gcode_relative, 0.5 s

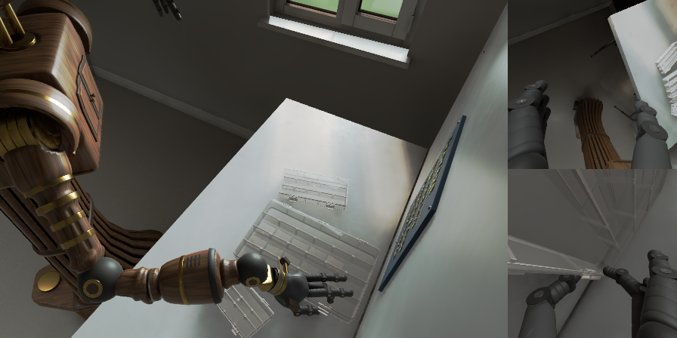R 663 -606 39, 72 -29 -63, 68 13 72, 30, tips 0 -24 144, 23 86 142, 0 24 145, -23 86 142. L 421 378 385, 30 -16 -94, 23 -94 24, 126, tips 0 76 145, 23 -74 147, 0 -74 147, -23 -74 147. Camera 413 -896 945, 16 65 -75, 97 -23 0

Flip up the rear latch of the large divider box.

T1 G91 G1 X0.1 Y-6.2 Z10.0 A3.3 B-4.5 C-3.9 S32.4
T1 M100 (thumb) 0.0 -32.5 13.9
T1 M100 (index) 0.0 13.3 -9.4
T1 M100 (middle) 0.0 44.0 23.3
T1 M100 (ring) 0.0 13.3 -9.4
